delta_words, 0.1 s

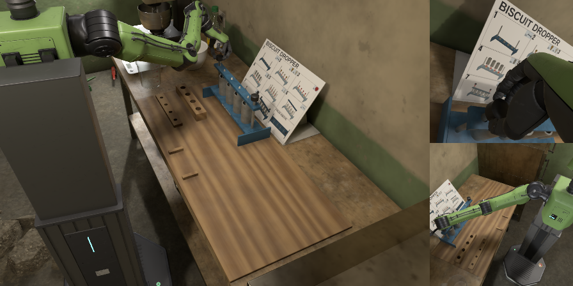R 24 741 1410, 0 100 -10, 100 0 -4, 24, tips 14 26 124, 24 66 125, 5 65 125, -10 43 55. Base. Camera 969, 0 66 75, 100 0 0

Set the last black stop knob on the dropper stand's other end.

R down 1 tipaway 0 open 3t500498500i500502500m500502500r500499500 B500500500
